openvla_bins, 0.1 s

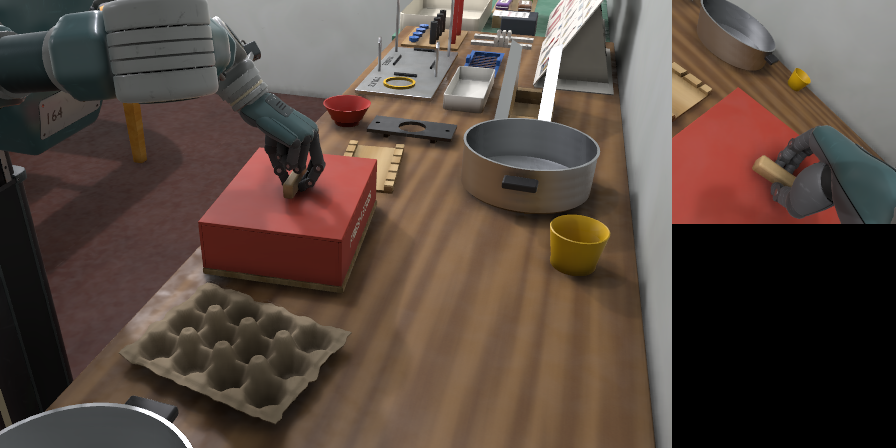R -63 -68 1038, 2 88 48, 97 10 -21, 11, tips 15 34 124, 24 61 125, 6 61 125, -10 43 56, -22 42 51. Base. Camera 566, 0 -86 -50

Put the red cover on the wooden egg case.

128 128 128 128 128 128 40 128 127 128 128 129 128 128 129 128 128 128 128 128 128 128 128 128 128
